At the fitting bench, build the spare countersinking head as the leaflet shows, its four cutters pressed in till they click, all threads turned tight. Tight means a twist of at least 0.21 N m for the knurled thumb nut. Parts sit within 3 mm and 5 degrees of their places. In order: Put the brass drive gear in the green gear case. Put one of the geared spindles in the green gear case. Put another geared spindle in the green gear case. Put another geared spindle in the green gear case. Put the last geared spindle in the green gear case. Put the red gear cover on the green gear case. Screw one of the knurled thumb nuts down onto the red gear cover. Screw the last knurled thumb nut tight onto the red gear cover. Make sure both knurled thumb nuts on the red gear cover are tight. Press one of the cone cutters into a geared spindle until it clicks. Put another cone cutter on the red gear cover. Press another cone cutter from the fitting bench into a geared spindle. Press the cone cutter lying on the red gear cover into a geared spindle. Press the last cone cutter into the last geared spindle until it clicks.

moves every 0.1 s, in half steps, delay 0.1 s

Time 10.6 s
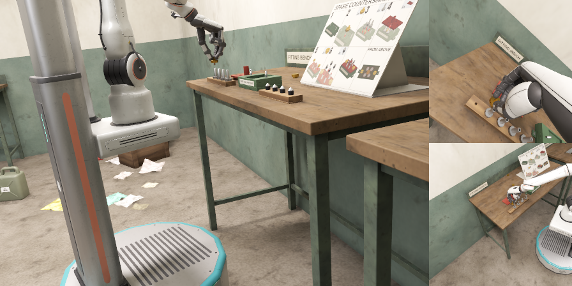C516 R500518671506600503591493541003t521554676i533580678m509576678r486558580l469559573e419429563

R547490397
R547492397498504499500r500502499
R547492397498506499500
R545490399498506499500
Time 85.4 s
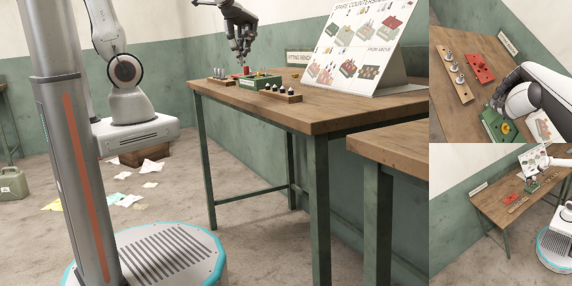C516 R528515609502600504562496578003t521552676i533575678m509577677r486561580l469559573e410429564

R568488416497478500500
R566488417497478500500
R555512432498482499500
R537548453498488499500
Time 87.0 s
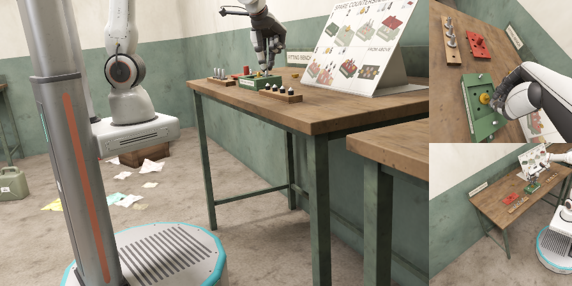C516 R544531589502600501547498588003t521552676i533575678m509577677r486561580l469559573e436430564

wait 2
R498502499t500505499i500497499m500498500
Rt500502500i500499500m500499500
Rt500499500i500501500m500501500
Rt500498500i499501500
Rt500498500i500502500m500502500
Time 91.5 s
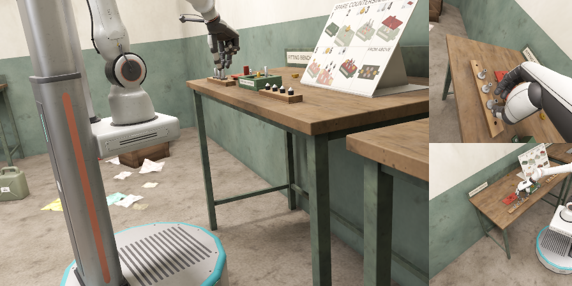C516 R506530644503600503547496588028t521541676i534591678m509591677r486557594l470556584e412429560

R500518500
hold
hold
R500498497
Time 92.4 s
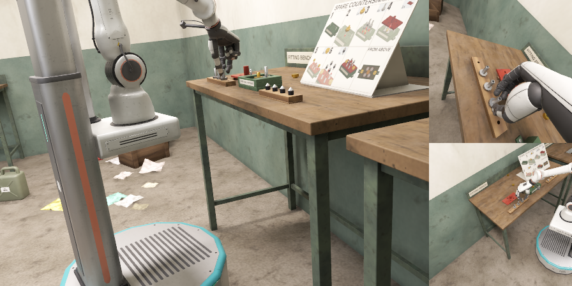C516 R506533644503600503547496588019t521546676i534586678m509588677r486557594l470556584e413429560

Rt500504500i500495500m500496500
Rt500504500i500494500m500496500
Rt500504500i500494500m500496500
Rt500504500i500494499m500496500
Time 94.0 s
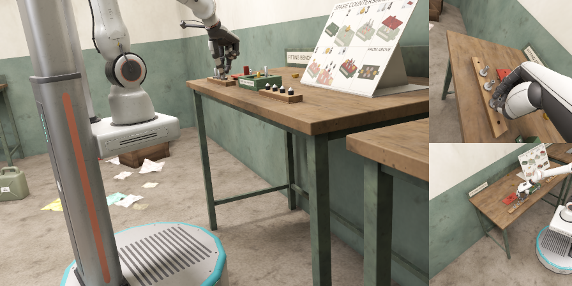C516 R506533644503600503547496588003t521553677i534577678m509579677r486558585l470558576e413429560

R501462496
R509442479
R519436462
R532450436i499496498r500501499l500500499
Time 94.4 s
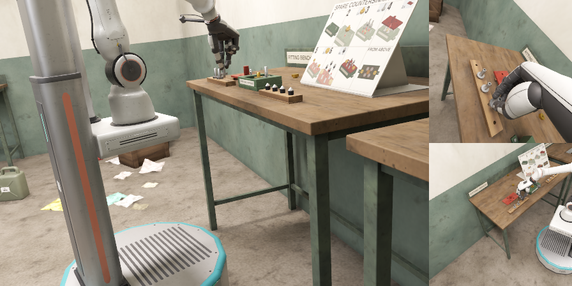C516 R508525641503600504547495588003t521553677i534577679m509579677r486559583l469558575e408430559

R541472418t500506498i499495498r500501498l500501499
R545484409r500501497l500501498
R547488407r500501497
R548488405t501506498l500501498
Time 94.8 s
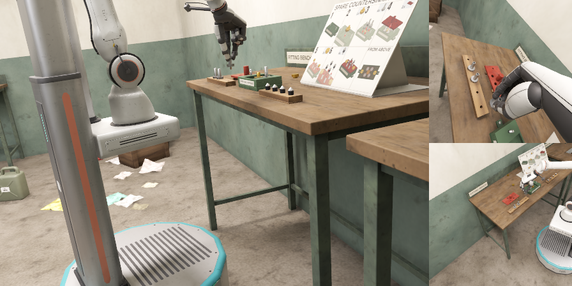C516 R516518624503600504547495588003t521553676i534576678m509579677r486560581l469559574e408430562

R548488408
R548486408
R544492410
R535518428
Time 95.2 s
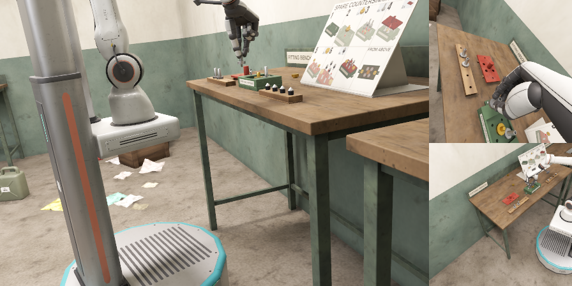C516 R526515604503600504547495588003t521553676i534576678m509579677r486561580l468560572e414429565

R524546453
R511554476
R503542492497502500500
R498522499
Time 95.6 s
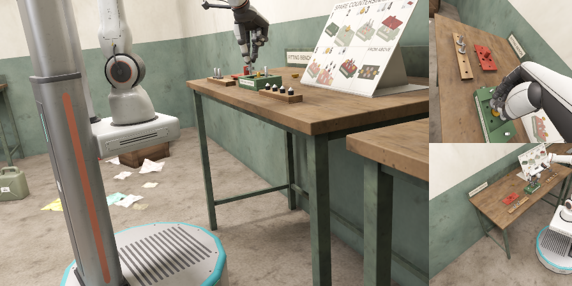C516 R530524596502600504547496588003t521553676i534576678m509579677r486561580l468560572e420429565

hold
hold
hold
R500508500502500501500
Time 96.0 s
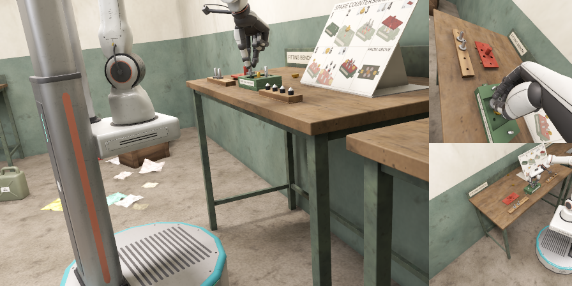C516 R530526596502600503547497588003t521553676i534576678m509579677r486561580l468560572e420429565

R500520500
R500526500503500500500
R498524499
R498514499
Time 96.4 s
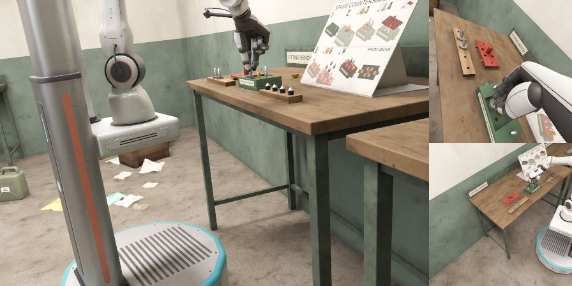C516 R530530596502600504547495588003t521553676i534576678m509579677r486561580l468560572e423429565

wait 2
Rt501504499i499497499m500499500
Rt500502500i500499500
Rt500499500i500501500m500501500
Rt500499500i500501500
Rt500498500i500502500m500502500
Rt500498500i500503500m500503500
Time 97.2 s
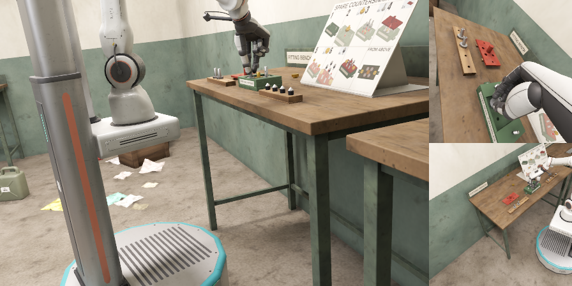C516 R530532596502600504547495588006t521552676i534577678m509580677r486561580l468560572e423429565

Rt500494500i500508500m500507500r500499502l500499502
Rt501491500i500515500m500510500r500498506l500500504
Ri500511500r500498505l501498505
Rm500504501r500498509l502497508
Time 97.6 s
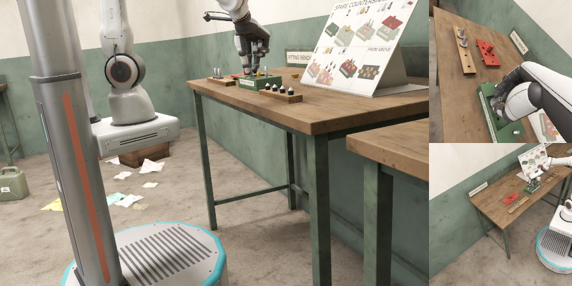C516 R530532596502600504547495588023t521544676i534589678m509589677r486559584l468559575e423429565

Rl501498505
Rr500499506l500500504
Rr500500503l500500502
Rr500500503l501500502
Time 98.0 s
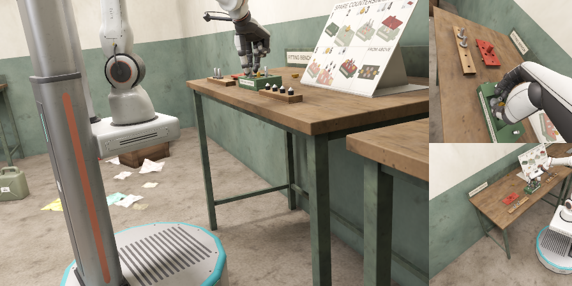C516 R530532596502600504547495588028t521542676i534591678m509591678r486557592l469557582e423429565

hold
Rl501499501
R500496500l500499501
R500478500l500499501
R498458503
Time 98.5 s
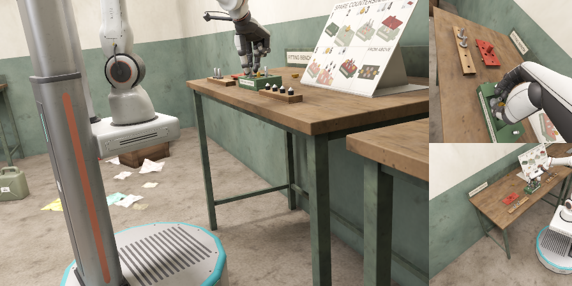C516 R531530596502600504547495588028t521542676i534591678m509591678r486557594l470555584e422429565

R486448525500508500500
R476450550499518502500
R464470573499526502500
R458492584500530500500
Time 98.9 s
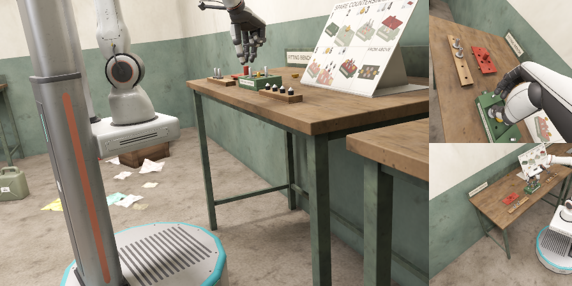C516 R526521605502600503558496582028t521542676i534591678m509591678r486557594l470555584e411429564

R459502582500530500500
R465502572500526500500
R467504568501524498500
R469504562501522498500
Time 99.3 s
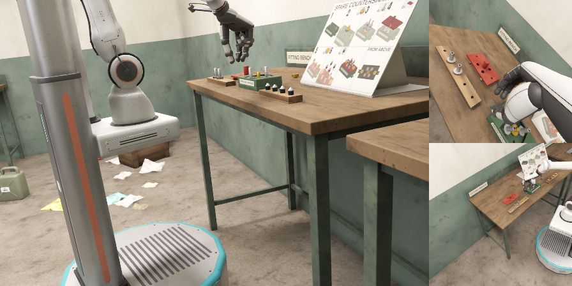C516 R518521622502600502573497568028t521542676i534591678m509591678r486557594l470555584e403431559

R472502559501522498500
R474502553500520500500
R473500555502520501500
R473500558502522501500
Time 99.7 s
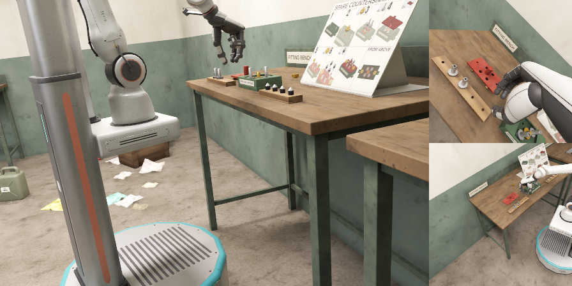C516 R512522635503600502583497556028t521542676i534591678m509591678r486557594l470555584e404431554

R474500556501522498500
R473502558501522498500
R471502564500524500500
R468502574500526500500
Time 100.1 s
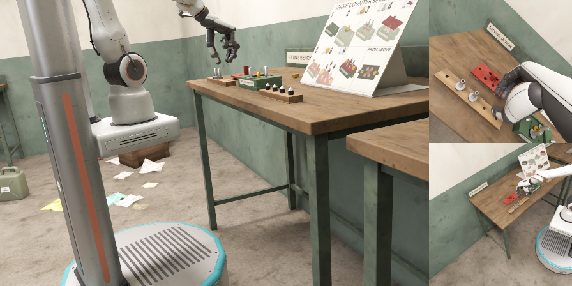C516 R506522648504600501591496541028t521542676i534591678m509591678r486557594l470555584e410430553

R471508566500524500500
R481522541500516500500
R492522517502506501500
R498512503
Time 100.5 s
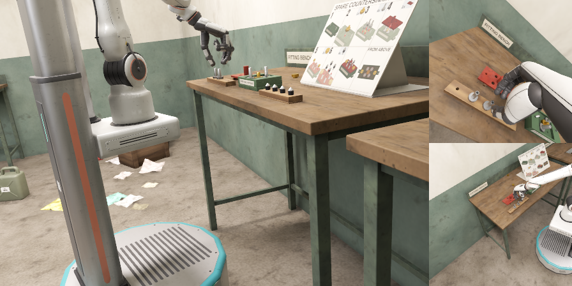C516 R502526658504600500595496529028t521542676i534591678m509591678r486557594l470555584e417429560

hold
hold
hold
hold
hold
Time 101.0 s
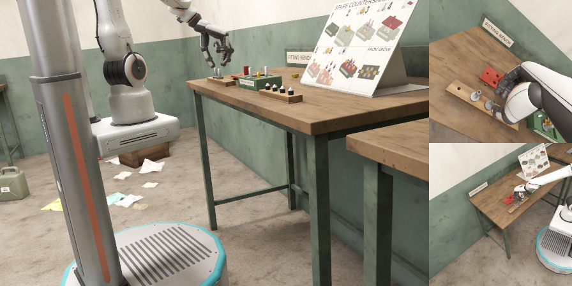C516 R502526658504600501595496530028t521542676i534591678m509591678r486557594l470555584e417429559

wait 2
R501514498
R501528498
R498534499
R498530499501502498500
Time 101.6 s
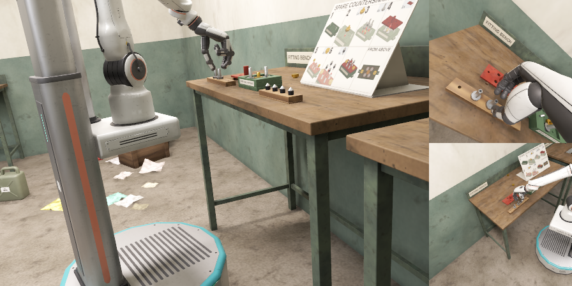C516 R502531658504600501595496530028t521542676i534591678m509591678r486557594l470555584e418429561

R498518499
hold
hold
hold
Rt500502500i500497500m500497500
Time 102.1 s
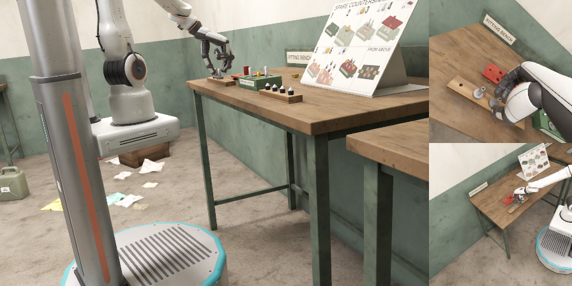C516 R501533658504600502596495529028t521542676i534591678m509591678r486557594l470555584e419429562

Rt500505500i500495500m500495500
Ri500495500m500495500
Rt500504500i500495500m500495500
Rt500504500i500495500m500495500
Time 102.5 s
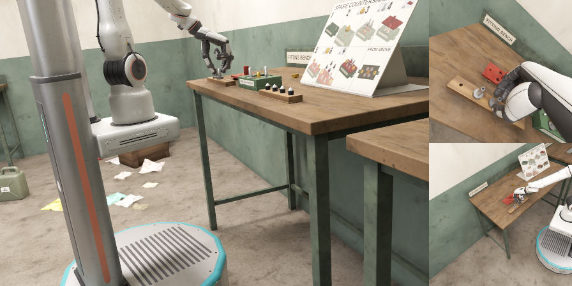C516 R501533658504600502596495529018t522547676i534586678m509585678r486557594l470555584e419429562

Rt500504500i500495500m500495500
Rt500504500i500494500m500494500
Rt500504500i500494500m500494500
Rt500504500i500494500m500494500
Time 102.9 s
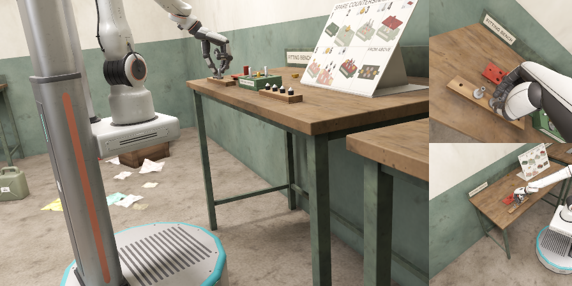C516 R501533658504600502596495529006t522551677i534579679m509578678r486557594l470555584e419429562

Rt499500500i499498500m500498500
Rt500503499i499498499m500499499r500500499l500500499
Rt501508497i498497498m499498498r500500496l501501496
hold
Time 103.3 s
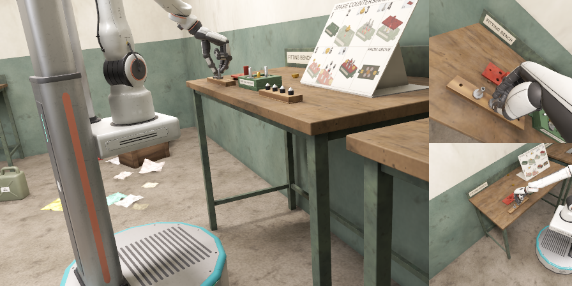C516 R501533658504600502596495529004t522552676i534578678m509577678r486557593l470556583e419429562

Ri499495498m500496498r500500496l501501496
Rr500500496l501501497
Rr500500496l501501497
Rr500501496l500501497
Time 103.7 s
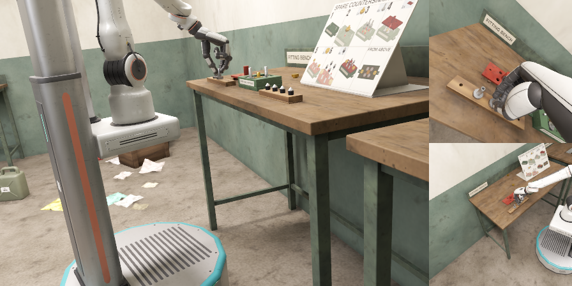C516 R501533658504600502596495529002t522553676i534578678m509576677r486557587l470557578e419429562

R501496498r500501496l500501497
R501478498
R501458496r499501496l500501497
R506436482500504500500
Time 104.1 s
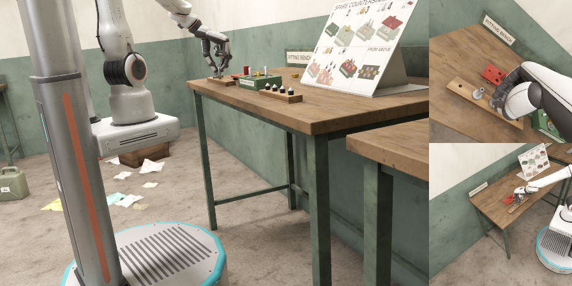C516 R502529658505600502596495529002t522553676i534578678m509576677r486558583l470558575e417429560

R515428464500510500500
R527446435500520500500r500502498l500501498
R537472413499528502500
R543488402499530502500
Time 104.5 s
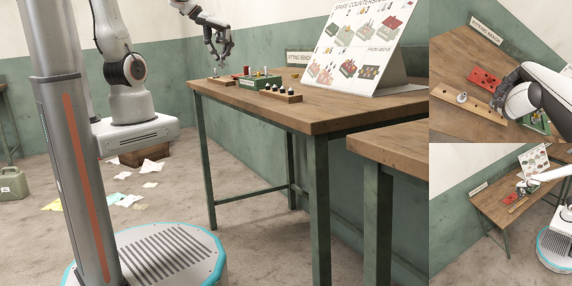C516 R507518645504600502599495516002t522553676i534578678m509576677r486560580l469560572e412430554

R544490400497530500500r499502499
R543490402497530500500
R544492400498532499500
R545490399497532498500
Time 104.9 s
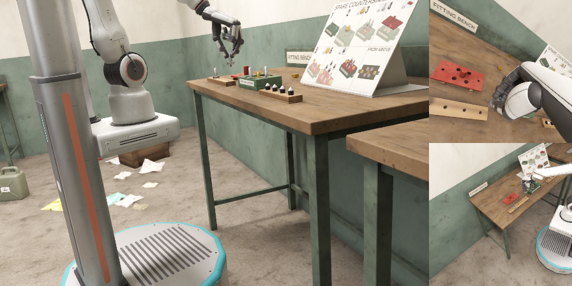C516 R517516624504600501600496493002t522553676i534578678m509576677r485561579l469560572e406431552

R544490400496532499500
R543490402497532500500
R544492397497532500500
R544492400496532499500
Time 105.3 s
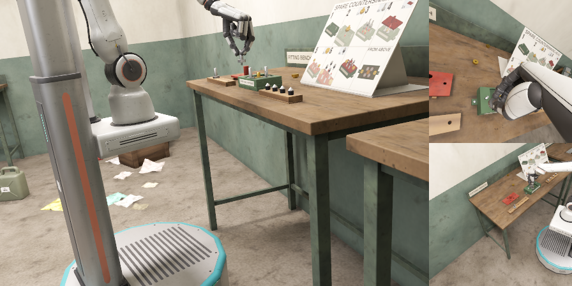C516 R526514602503600500595497470002t522553676i534578678m509576677r485561579l469560572e404431555

R542496406497530498500
R532526426497524498500
R519558452496516499500
R510564477496508499500
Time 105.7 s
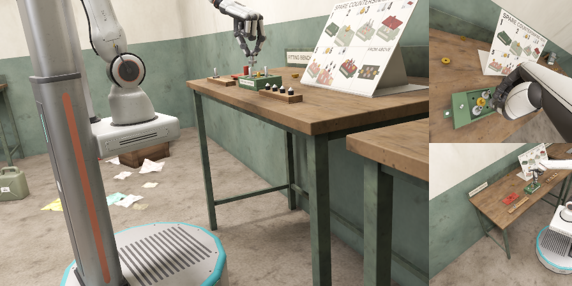C516 R533519587503600499589497454002t522553676i534578678m509576677r485561579l469560572e407430559

R503548492
R498524499
hold
R500500500
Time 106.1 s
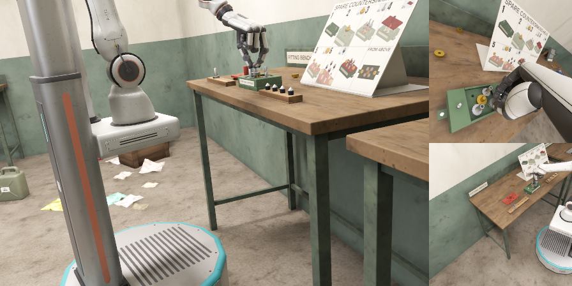C516 R533525586504600498588496453002t522553676i534578678m509576677r485561579l469560572e409430560

hold
hold
R500508500
R497520500
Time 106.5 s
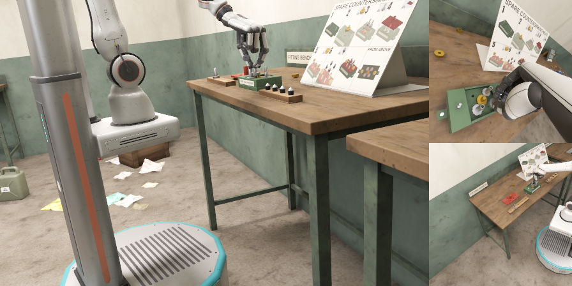C516 R534526586504600498588496453002t522553676i534578678m509576677r485561579l469560572e409430560

R497526500
R500524500501500498500
R500514500
hold
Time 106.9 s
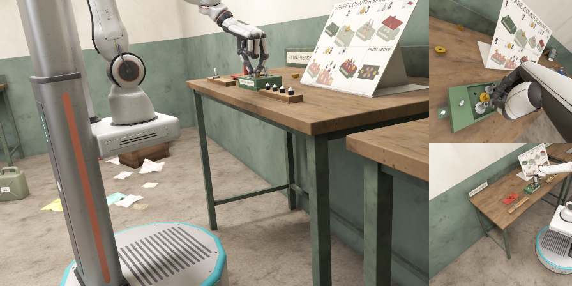C516 R533531586504600498588495454002t522553676i534577678m509575677r485561579l469560572e411429561

hold
hold
Rt500505499i499497499m500499499r500500501l501499501
Rt500499500i500504500m500506500r500499502l501498505
Rt499492501i501512501m500513501r500498507l501497509
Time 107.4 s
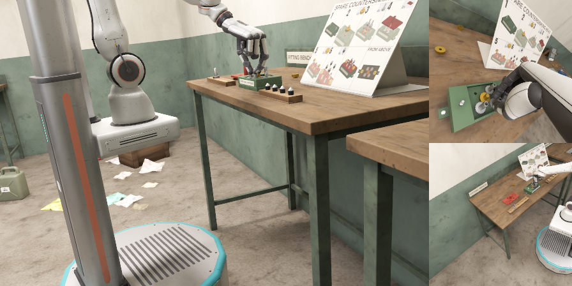C516 R533531586504600498588495454004t522552676i534578678m509577677r486561581l469559573e410429561

Rt499489500i501513500m500515501r500498508l501498507
Ri500510500m500511501l500499504
Ri499504500m500504500l500500502
Rr500500503l500500502
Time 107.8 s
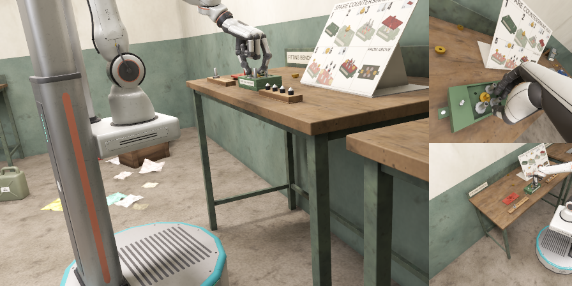C516 R533531586504600498588495454028t521542676i534591678m509591678r486559588l469557581e411429561

Rl501500502
Rr500500503l501500502
hold
Rr500499502l501499502
hold
R500488497
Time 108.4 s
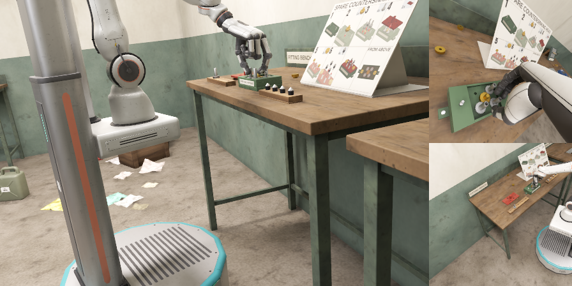C516 R533531586504600498588495454028t521541676i534592678m509591678r486558593l470556584e411429561

R501470498r500499501
R495452514
R482446539
R471458566
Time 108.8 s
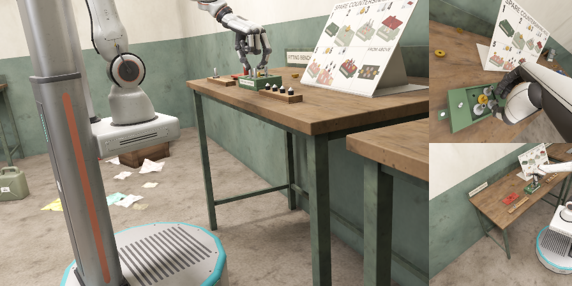C516 R533524588505600498588495453028t521541676i534592678m509591678r486557594l470555585e408430559

R464484589
R460500601500500503500
R458504604
R456504603
